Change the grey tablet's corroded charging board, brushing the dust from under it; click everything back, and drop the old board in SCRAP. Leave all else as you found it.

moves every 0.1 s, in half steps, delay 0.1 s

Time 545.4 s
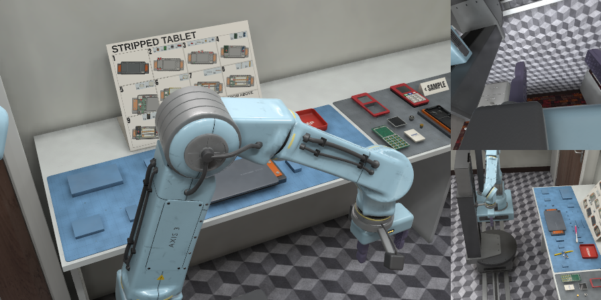C537 R559685412500600500592500539072e488600392

hold
R500496500
R500486500e500486500
R500472500e500470500
R500458500e500460500
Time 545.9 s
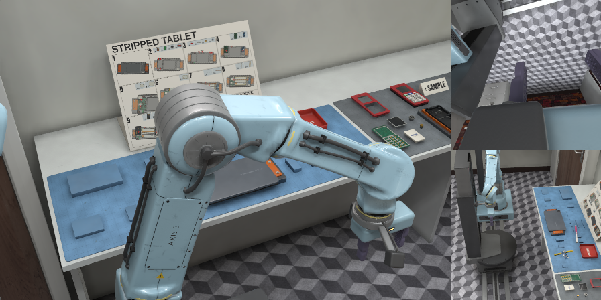C537 R559683412500600500592500539072e488599392

R500450500e496458498
R500450500e496458498
R500458500e500460500
R500462500e502460501
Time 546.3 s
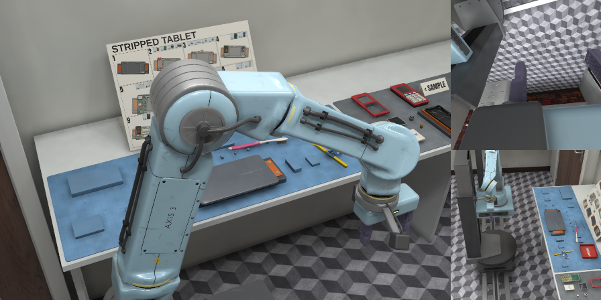C537 R559673412500600500592500538072e487590391

R500462500e502460501
R500460500e500460500
R500462500e500460500
R500462500e500460500
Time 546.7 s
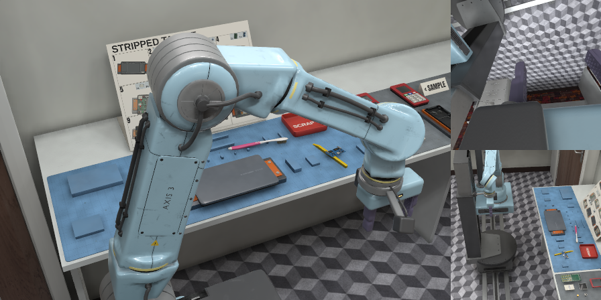C537 R559663412500600500592500539072e487578391

R500460500e500460500
R500460500e500460500
R500464500e502460501
R500472500e505460503
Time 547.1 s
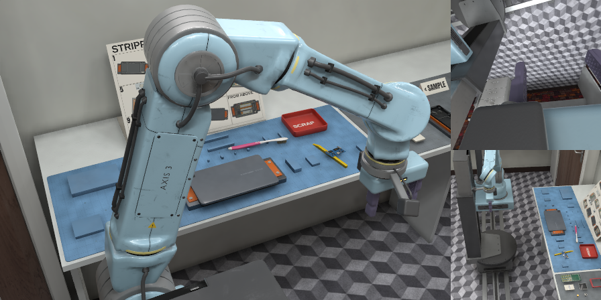C537 R559655412500600500592500539072e487572391

R500484500e505476503
R500496500
R500500500
hold
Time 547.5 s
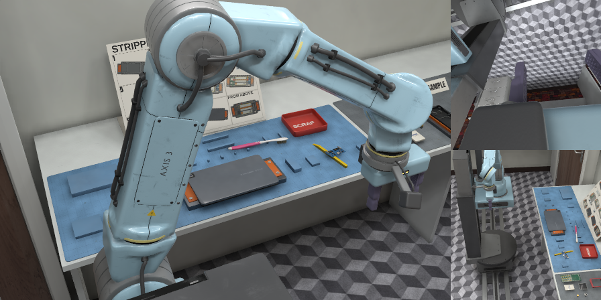C537 R559653412500600500592500539072e488566392

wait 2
B500498504
B500494510
B500489517
B500485524
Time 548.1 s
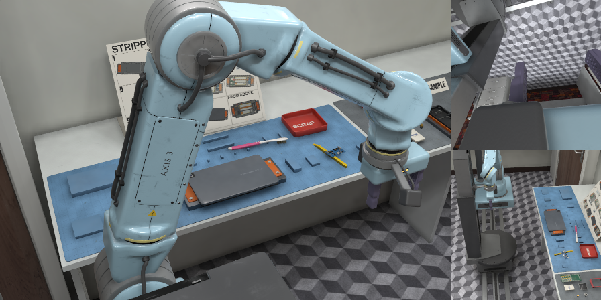C537 R559652414500600500591500540072e490567393

B499481531
B499477537
B498472543
B496468548
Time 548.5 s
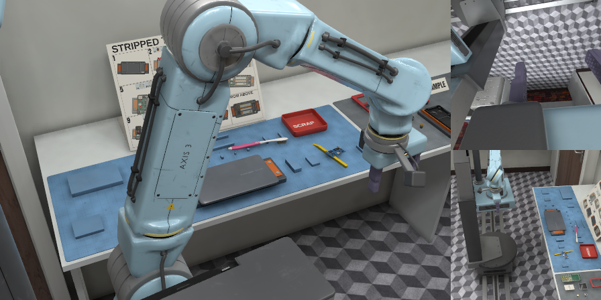C537 R562652424500600500588500548072e494567398

B495463554
B493458559
B490454563
B487452567
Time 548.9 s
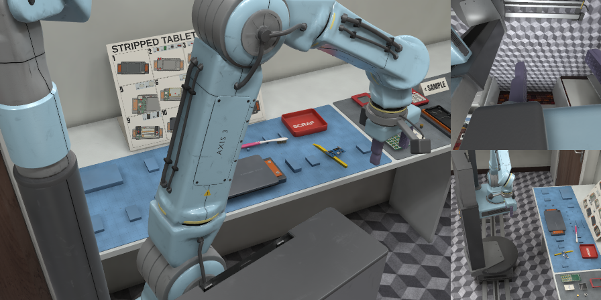C537 R568652447500600500577500563072e508567409

B483448572
B479445575
B474443577
B469443580
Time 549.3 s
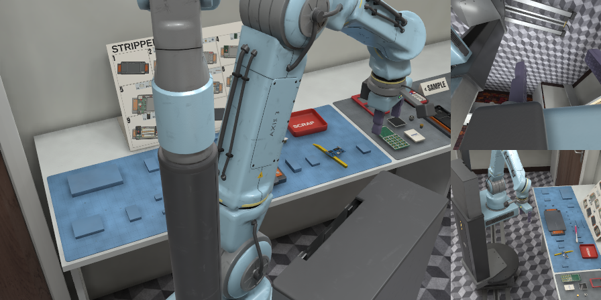C537 R575652472500600500561500579072e525567421

B466443581
B462443583
B456445584
B453449583
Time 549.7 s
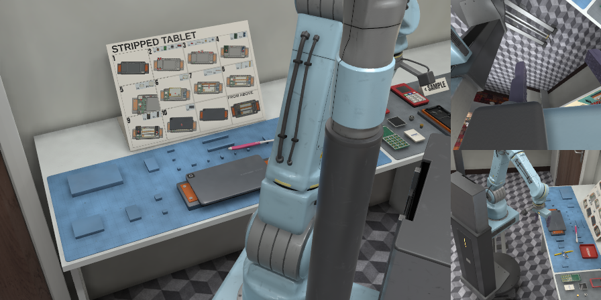C537 R580652496500600500540500592072e545567434

B451452583
B449456583
B448462580
B447466579
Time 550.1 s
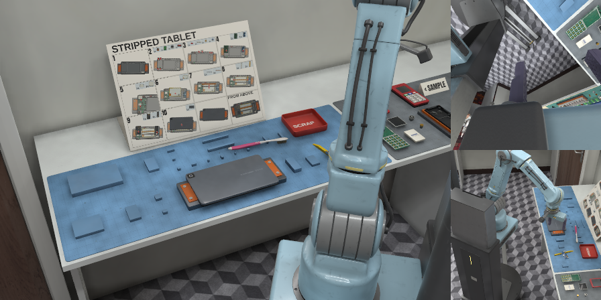C537 R583652513500600500515500599072e565567443

B448470576
B450475572
B453480568
B456484564
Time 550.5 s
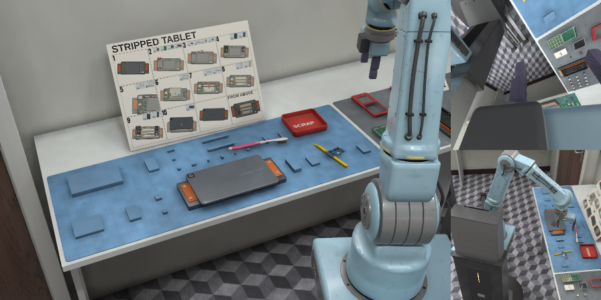C537 R583652522500600500495500600072e578567449

B460488560
B463491555
B467493550
B471495544
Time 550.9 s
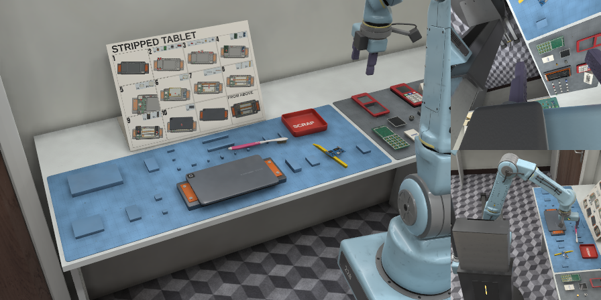C537 R582652526500600500477500597072e590567453

B476497538
B480498532
B485499526
B489500519
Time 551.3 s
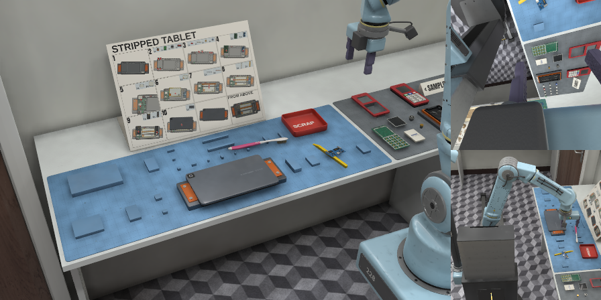C537 R581652527500600500464500593072e599567455

B493500512
B497500505
hold
hold
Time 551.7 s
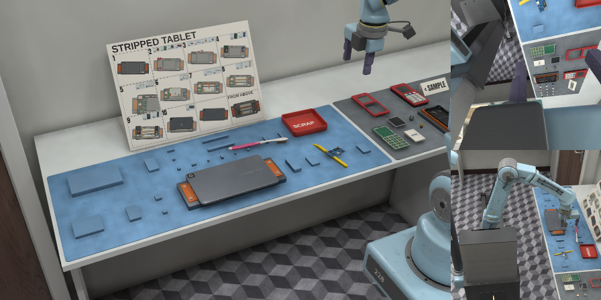C537 R580652526500600500461500592072e600567455

hold
hold
R482508495495500497500
R460518490488500496500
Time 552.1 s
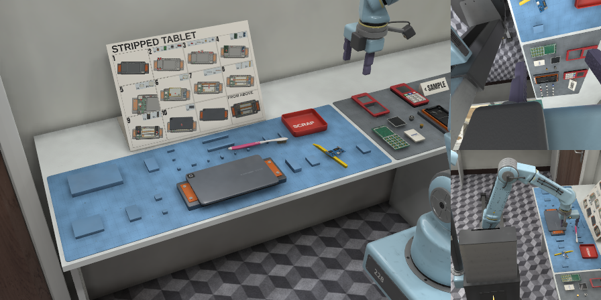C537 R580652526500600500461500592072e599567456

R437530487483500493500
R423536484478500491500
R415538482476500490500
R413540481476500490500
